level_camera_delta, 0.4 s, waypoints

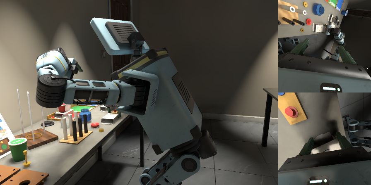R -188 515 1551, 11 99 -5, 89 -12 -44, 75. L -340 176 1185, 22 61 76, 18 -79 59, 98. Base. Camera 533, 0 21 98, 100 1 0

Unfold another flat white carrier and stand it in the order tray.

R499506501504500507494 L500500500 B500500500
